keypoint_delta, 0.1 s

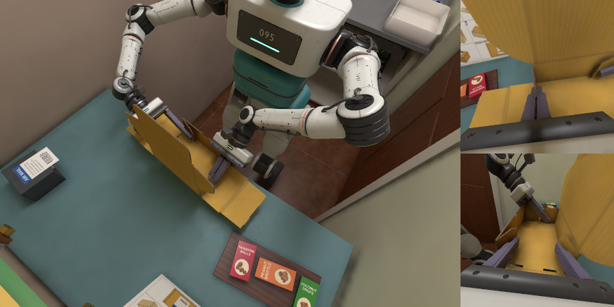R -141 704 411, 70 42 -57, -63 0 -77, 95. L -30 718 275, -49 66 -57, -76 0 65, 2. Base. Camera 794, 5 88 48, 100 -6 0

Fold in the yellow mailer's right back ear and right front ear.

R498500502504500504497500496 L502500499503500497496500503 B500500500
